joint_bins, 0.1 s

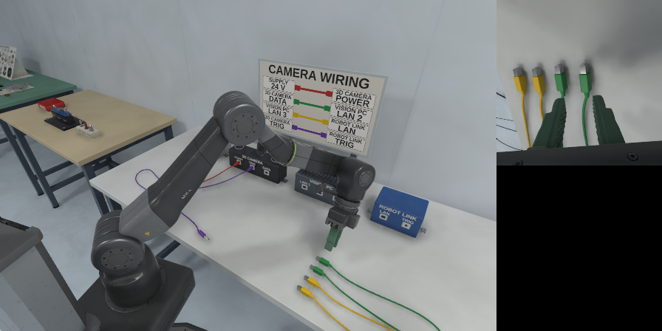R joints 51 56 60 -11 84 -119, 330 -510 75, -35 13 -93, 87 -31 -38, 28. Torso joints 455. Base. Camera -287 -492 727, 78 30 -54, 35 -94 -2

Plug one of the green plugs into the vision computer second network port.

128 129 131 127 123 128 43 128 128 128 128
